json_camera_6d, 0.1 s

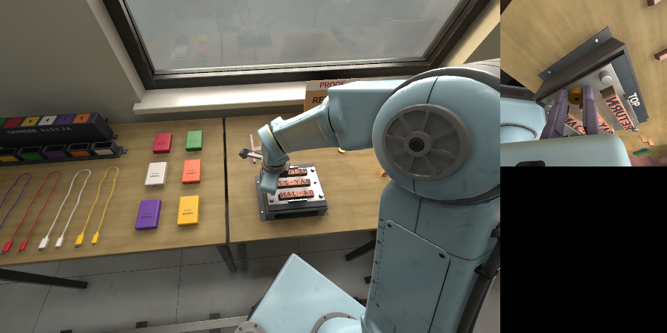R 64 45 630, 0 57 82, 25 -80 55, 22. Base. Camera 628, 0 -57 -82
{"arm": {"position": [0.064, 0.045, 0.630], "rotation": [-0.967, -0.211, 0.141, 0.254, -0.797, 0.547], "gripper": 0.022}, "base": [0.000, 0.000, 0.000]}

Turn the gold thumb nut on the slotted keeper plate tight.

{"arm": {"position": [0.069, 0.046, 0.630], "rotation": [-0.791, -0.505, 0.345, 0.612, -0.653, 0.447], "gripper": 0.016}, "base": [0.000, 0.000, 0.000]}
